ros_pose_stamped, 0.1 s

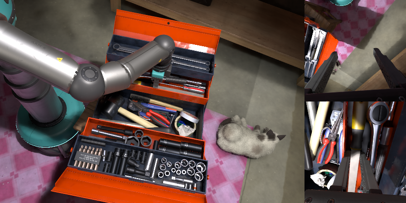R 473 -262 124, 0 1 -100, 51 86 1, 19. L 398 118 442, 0 0 -100, 0 100 0, 80. Camera 228 -680 897, 24 41 -88, 93 -35 9
right_pose: {position: {x: 0.4734, y: -0.2619, z: 0.1244}, orientation: {x: -0.265, y: -0.964, z: -0.005, w: 0.000}}
right_gripper: {position: 0.0194}
left_pose: {position: {x: 0.3980, y: 0.1180, z: 0.4422}, orientation: {x: 0.000, y: -1.000, z: 0.000, w: 0.000}}
left_gripper: {position: 0.0800}

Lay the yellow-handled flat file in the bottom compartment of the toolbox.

right_pose: {position: {x: 0.4728, y: -0.2616, z: 0.1314}, orientation: {x: -0.265, y: -0.964, z: 0.002, w: -0.025}}
right_gripper: {position: 0.0000}
left_pose: {position: {x: 0.3980, y: 0.1181, z: 0.4421}, orientation: {x: 0.000, y: -1.000, z: 0.000, w: 0.000}}
